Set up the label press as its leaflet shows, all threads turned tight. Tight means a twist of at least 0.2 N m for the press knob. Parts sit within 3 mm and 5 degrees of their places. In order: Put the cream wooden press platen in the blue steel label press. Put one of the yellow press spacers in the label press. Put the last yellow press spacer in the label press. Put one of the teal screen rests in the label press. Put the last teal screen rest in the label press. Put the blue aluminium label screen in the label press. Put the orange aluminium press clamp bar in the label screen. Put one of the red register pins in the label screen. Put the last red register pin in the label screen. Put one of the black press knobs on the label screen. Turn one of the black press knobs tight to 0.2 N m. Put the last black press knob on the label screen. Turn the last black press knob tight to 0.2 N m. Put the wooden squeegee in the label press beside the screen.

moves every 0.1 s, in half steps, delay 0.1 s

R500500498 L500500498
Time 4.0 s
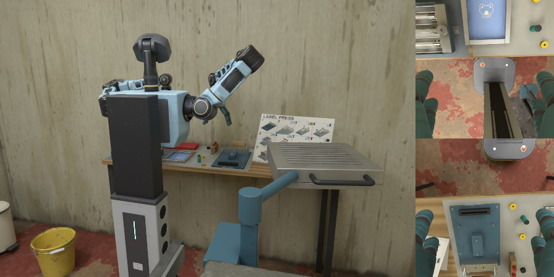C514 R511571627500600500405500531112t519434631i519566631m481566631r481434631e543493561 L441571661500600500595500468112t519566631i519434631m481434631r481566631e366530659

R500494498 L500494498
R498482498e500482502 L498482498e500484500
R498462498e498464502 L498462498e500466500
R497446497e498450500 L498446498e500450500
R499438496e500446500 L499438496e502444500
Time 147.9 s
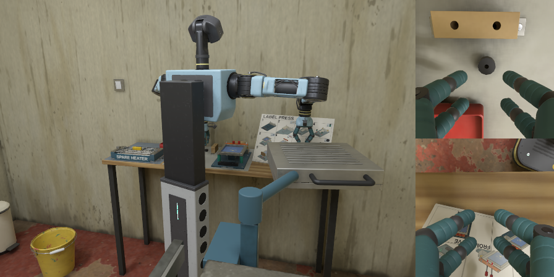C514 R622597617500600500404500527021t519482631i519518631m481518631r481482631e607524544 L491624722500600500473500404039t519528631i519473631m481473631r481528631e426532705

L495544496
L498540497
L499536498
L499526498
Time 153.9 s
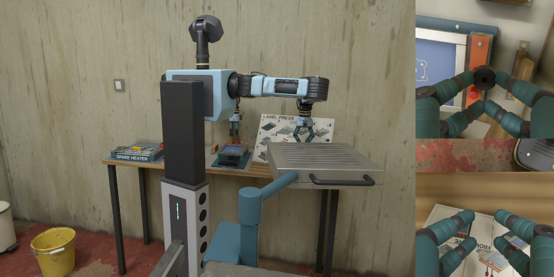C514 R622597617500600500404500527021t519482631i519518631m481518631r481482631e607524544 L542606709499600498506502600019t519517630i519482631m481495626r481505626e467534706

L560490483499380498500
L560488483500380500500
L560492483500380500500
L557504483500384500500
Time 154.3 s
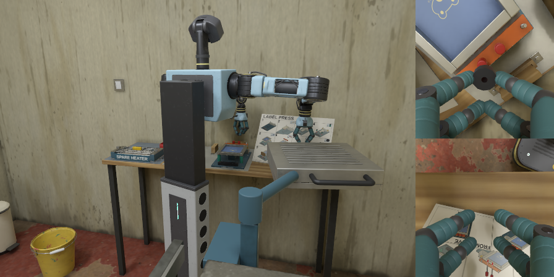C514 R622597617500600500404500527021t519482631i519518631m481518631r481482631e607524544 L553605707500600498442502581019t519517630i519482631m481495626r481505626e476535702

L551520484501396497500
L533540490501428497500
L516550495501460497500
L503542498
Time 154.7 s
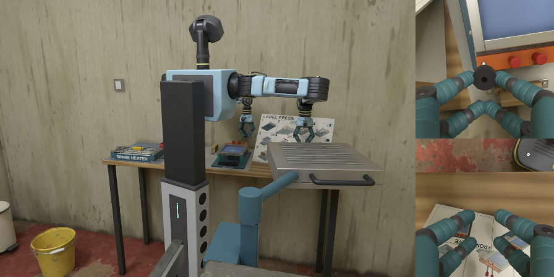C514 R623597617500600500404500527021t519482631i519518631m481518631r481482631e607524544 L561608705501600498408502540019t519517630i519482631m481495626r481505626e484537697

hold
hold
hold
hold
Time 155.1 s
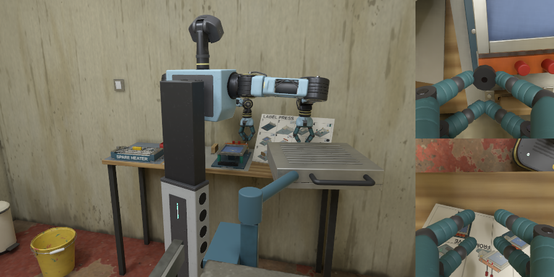C514 R622597617500600500404500527021t519482631i519518631m481518631r481482631e607523544 L561613705502600498407503536019t519517630i519482631m481495626r481505626e486540695

L495504499500500500500
L492508498
L492512498
L493512500
L496510500t500483493i500530484
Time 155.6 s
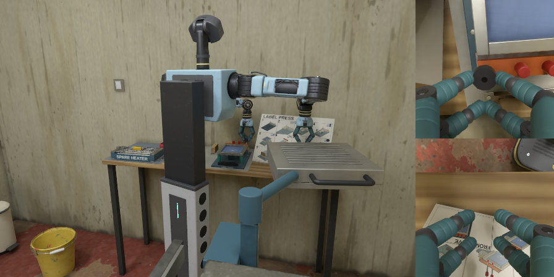C514 R623597617500600500404500527021t519482631i519518631m481518631r481482631e607523544 L561614704502600498407502536019t519517630i519482631m481495626r481505626e486540695

L497508499
L497508499
L497508499
hold
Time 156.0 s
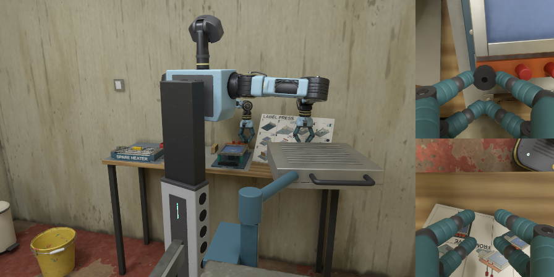C514 R622597617500600500404500527021t519482631i519518631m481518631r481482631e607523544 L561616705502600498407502536019t519517630i519482631m481495626r481505626e486541695

hold
hold
L497498499
L496492500
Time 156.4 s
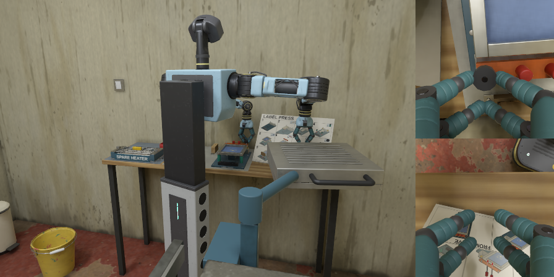C514 R622597617500600500404500527021t519482631i519518631m481518631r481482631e607523544 L561616704502600498407503536019t519517630i519483630m481495626r481505626e486541694

L496486500
L497482499
hold
L496490498
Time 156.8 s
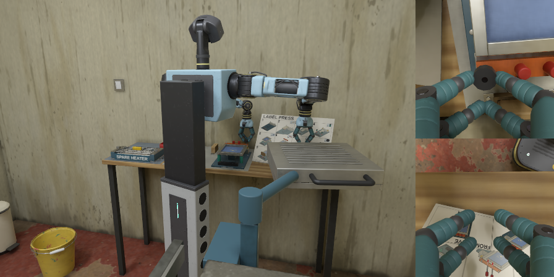C514 R623597617500600500404500527021t519482631i519518631m481518631r481482631e607524544 L561615705502600498407502536019t519517630i519483630m481495626r481505626e486541695

hold
hold
hold
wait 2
L496498500
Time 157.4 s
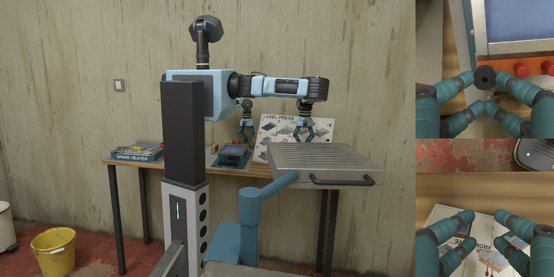C514 R622597617500600500404500527021t519482631i519518631m481518631r481482631e607523544 L561614705502600498407502536019t519517630i519483630m481495626r481505626e485540695

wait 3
L497504499498500501500
L498508501
L498510501
L498508501
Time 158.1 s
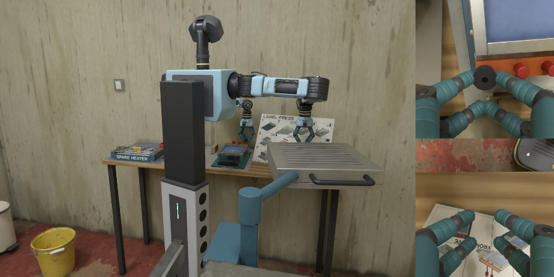C514 R622597617500600500404500527021t519482631i519518631m481518631r481482631e607523544 L561614705501600497407502536019t519517630i519483630m481495626r481505626e486540695

L497506499
L497506499
L497506499
L497508499
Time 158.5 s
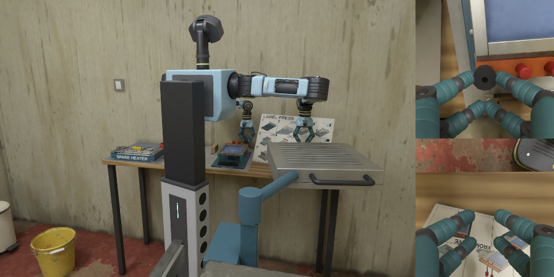C514 R622597617500600500404500527021t519482631i519518631m481518631r481482631e607523544 L561616705501600497407502536019t519517630i519483630m481495626r481505626e486541694

hold
hold
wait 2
L495500499500504500500t500474488i500540474m500525483r500475483
L497502499500510500500t500470484i500544467m500530477r500470477
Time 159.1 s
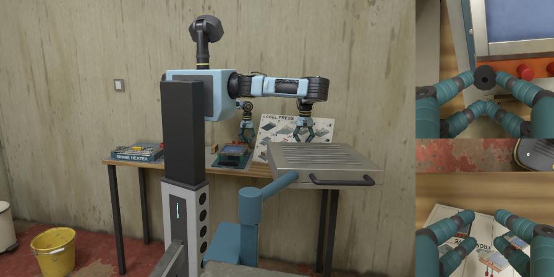C514 R622597617500600500404500527021t519482631i519518631m481518631r481482631e607523544 L561617705501600497407502536019t519517630i519483630m481495626r481505626e487542694

L499504498500526500500i500545467
L502506496500546500500i500544467
L507504491500582500500t500471485i500544468m500529478r500471478
L508502486500614500500
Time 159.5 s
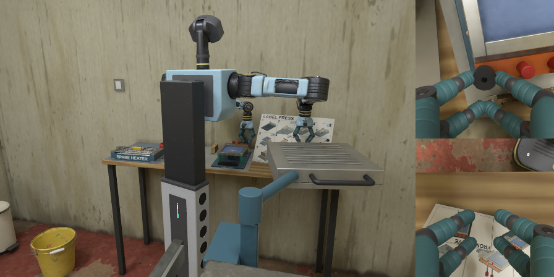C514 R623597617500600500404500527021t519482631i519518631m481518631r481482631e607523544 L562618705501600497414502552018t519517630i519483630m481495626r481505626e489542692

L508500482502636499500t500472486i500543469m500528479r500472479
L506500478502646499500
L500500477500650500500
L496500477500652500500t500473486i500542470m500527480r500473480
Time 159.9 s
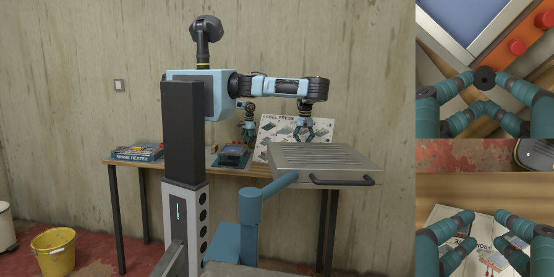C514 R623597617500600500404500527021t519482631i519518631m481518631r481482631e607523544 L564618702499600498463502593018t519517630i519483630m481495626r481505626e491541691

L491500477500652500500
L485500479500652500500
L483500482500650500500
L477502485500650500500
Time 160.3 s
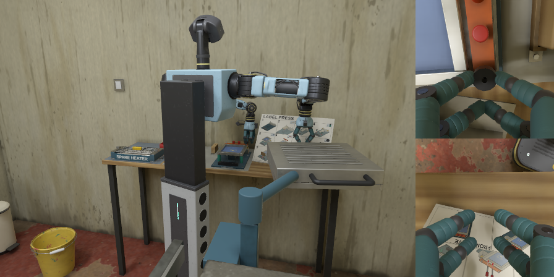C514 R623597617500600500404500527021t519482631i519518631m481518631r481482631e607523544 L564618698498600499546502589018t519517630i519483630m481495626r481505626e491541691

L475500489500650500500
L474500495500650500500
L474500499500652500500
L473500505500652500500
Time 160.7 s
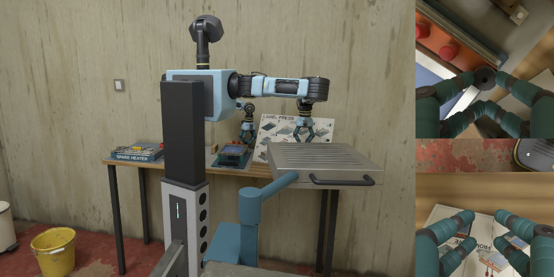C514 R622597617500600500404500527021t519482631i519518631m481518631r481482631e607524544 L561618696498600502597502523018t519517630i519483630m481495626r481505626e488540694

L475500508500652500500
L477502511500642500500
L483500510498602501500
L491500508498556501500
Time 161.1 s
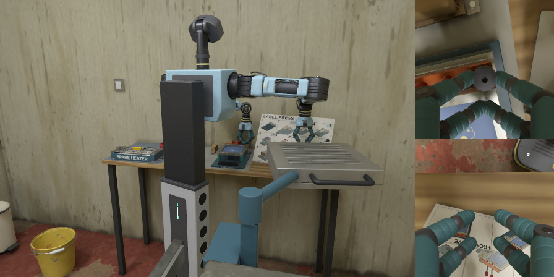C514 R622597617500600500404500527021t519482631i519518631m481518631r481482631e607524545 L557618697500600503581502442018t519517630i519483630m481495626r481505626e484538697

L495500503500522500500
L497500502
hold
hold
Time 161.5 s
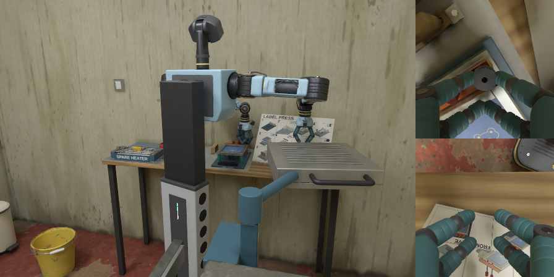C514 R622597617500600500404500527021t519482631i519518631m481518631r481482631e607524544 L556618698500600503565502424018t519517630i519483630m481495626r481505626e483538698

L498500501500494500500t500485494i500525488m500515491r500485491
L500500500500482500500t500499500i500499500m500499500r500499500
L504500495500444500500t500502500i500498500m500498500r500502500
L509500492498404501500t500504500i500496500m500496500r500504500
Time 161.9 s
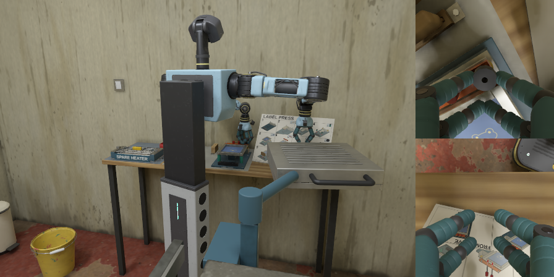C514 R622597617500600500404500527021t519482631i519518631m481518631r481482631e607524544 L556618697500600503569502427021t519518630i519481631m481493627r481506627e483538698

L515500491498374501500t500506500i500495500m500491502r500510502
L518498492499362498500t500506500i500495500m500488503r500513503
L519498496499358498500i500497500m500488503r500512503
L518496499500356500500t500500501m500491502r500509502
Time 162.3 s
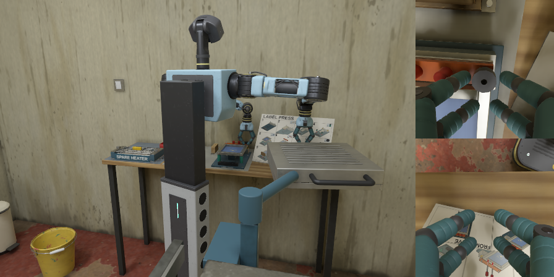C514 R623597617500600500404500527021t519482631i519518631m481518631r481482631e607524544 L559618696499600501599502488033t519525630i519476631m481484629r481516629e486539695

L517496506500356500500m500494502r500506502
L517498509502356499500
L514498512502358499500m500498501
L511498514501358497500
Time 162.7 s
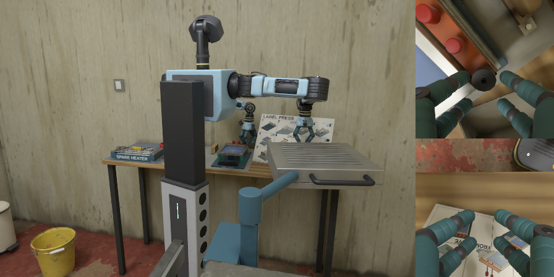C514 R623597617500600500404500527021t519482631i519518631m481518631r481482631e607523544 L563618697498600500577501564032t519524631i519476631m481477631r481523631e489540692

L505498520501358497500m500499500r500501500
L502496522501356497500
L497496523502356499500
L493496520500356500500
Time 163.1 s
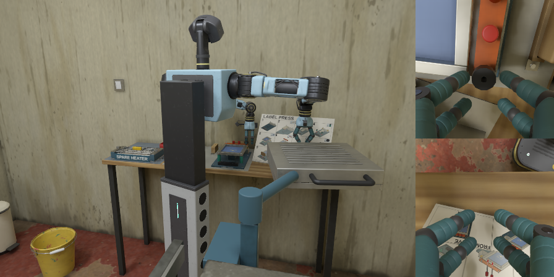C514 R622597617500600500404500527021t519482631i519518631m481518631r481482631e607523544 L564617701500600499506501600032t519524631i519476631m481476631r481524631e491541691

L488498519500358500500
L485498518500358500500
L480498517502358499500e489498513
L479498512502364499500
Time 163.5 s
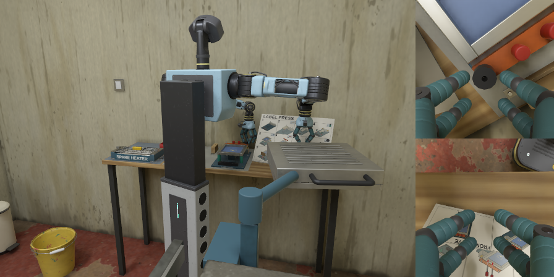C514 R623597617500600500404500527021t519482631i519518631m481518631r481482631e607523544 L563617704500600499431500572032t519524631i519476631m481476631r481524631e490542692

L482498506500402500500
L488498503500446500500
hold
L497498499500494500500
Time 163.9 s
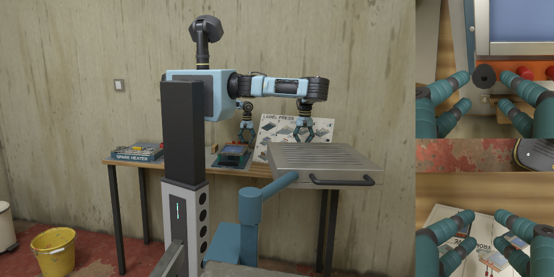C514 R622597617500600500404500527021t519482631i519518631m481518631r481482631e607524544 L561617705500600500404500528032t519524631i519476631m481476631r481524631e487541694

L497498499
hold
L497498499500502500500t500494500i500510500m500510500r500490500
L497498499500504500500
L499498498500506500500t500494500i500504500m500505500r500495500
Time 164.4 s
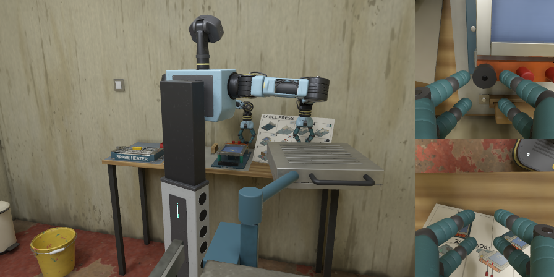C514 R623597617500600500404500527021t519482631i519518631m481518631r481482631e607524544 L561617705500600500404500527030t519523631i519477631m481478631r481523631e487541694

L499498498500512500500t500498500
L502500496500536500500t500483492i500524489m500522489r500478489
L508500493500576500500t500470483i500543472m500540472r500460472
L512498488500612500500t500464477i500549460m500543463r500456463
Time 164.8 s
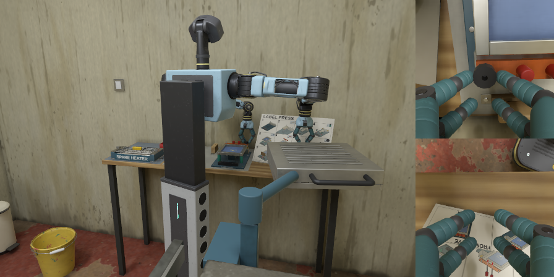C514 R622597617500600500404500527021t519482631i519518631m481518631r481482631e607524544 L561617705500600500406500534022t519519631i519481631m481487630r481513630e488541693

L513498483500632500500t500467480i500548462m500533471r500466471
L511496479500640500500m500533471
L506496478500642500500
L502496476499642498500
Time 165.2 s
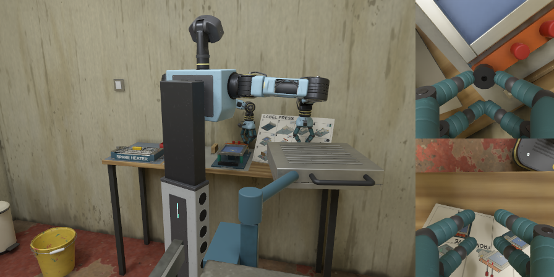C514 R623597617500600500404500527021t519482631i519518631m481518631r481482631e607524544 L564617703499600500458500591018t519517630i519482630m481495626r481505626e491541691

L497496476499642498500
L491496477500642500500
L487498478502642499500
L483498480502642499500
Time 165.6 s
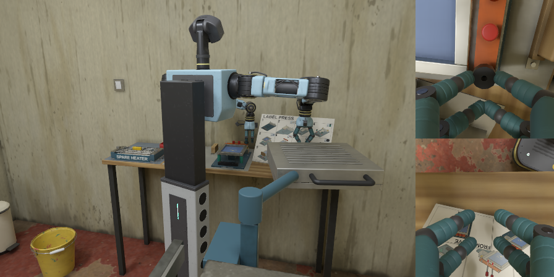C514 R623597617500600500404500527021t519482631i519518631m481518631r481482631e607524544 L564617699500600499527501596018t519517630i519482631m481495626r481505626e490540692

L479498484500642500500
L477496488500644500500
L474496492500644500500
L473498497500642500500m500533472r500467472
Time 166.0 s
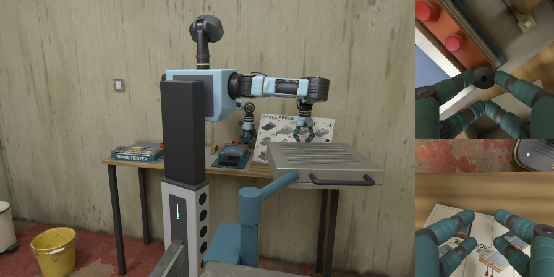C514 R623597617500600500404500527021t519482631i519518631m481518631r481482631e607524544 L562617696500600500589500546018t519517630i519482630m481495626r481505626e488540694

L473498502500642500500
L474496506500642500500
L477498512500642500500
L479498512500618500500
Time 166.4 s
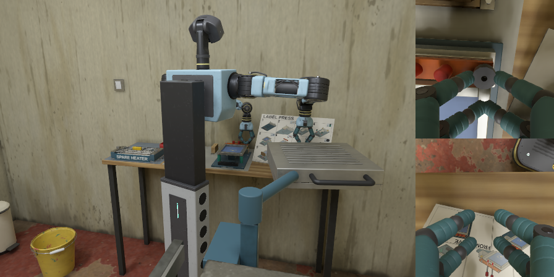C514 R623597617500600500404500527021t519482631i519518631m481518631r481482631e607524544 L558617696500600500594500467018t519517630i519482630m481495626r481505626e485539696

L487496510500576500500
hold
hold
hold
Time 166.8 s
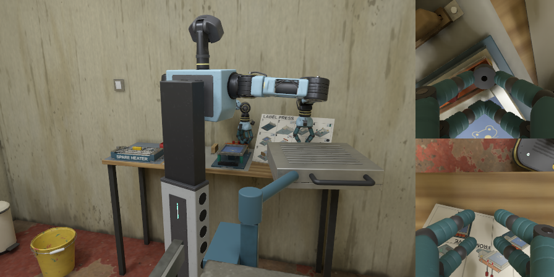C514 R623597617500600500404500527021t519482631i519518631m481518631r481482631e607524544 L556617697499600500565501424018t519517630i519482630m481495626r481505626e483538698

L497498502501498497500
hold
hold
hold
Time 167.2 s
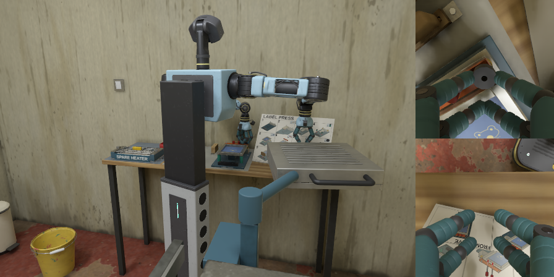C514 R623597617500600500404500527021t519482631i519518631m481518631r481482631e607524544 L556617697500600500564500423018t519517630i519482630m481495626r481505626e483538698

L498496501500492500500t499475487i500539474m500527480r500473480
L500496500500480500500t500491497i500515494m500510495r500490495
L504496495500442500500t500501500i500499500m500499500r500501500
L509498492499404498500t501503500i500497500m500497500r500503500
